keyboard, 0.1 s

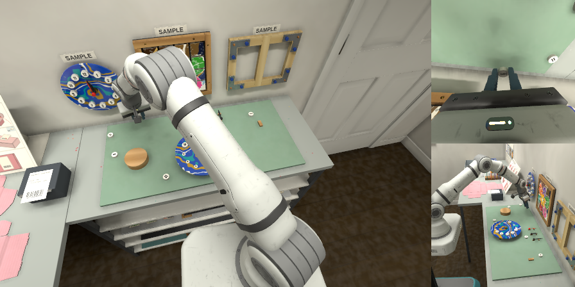R -330 668 637, -14 95 27, -89 0 -46, 23. Base. Head -7 53. Camera 748, 0 80 60, 100 0 0

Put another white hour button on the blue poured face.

> d22 s16 q5 x23
